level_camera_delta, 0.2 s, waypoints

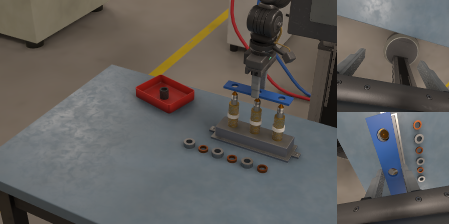R 244 816 1338, 0 100 0, -50 0 -87, 37. L 642 734 1357, 0 100 0, -89 0 46, 110. Base. Camera 1851, 0 55 83, 100 1 0

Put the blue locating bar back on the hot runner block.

R501523500500501500493 L499500500 B500500500
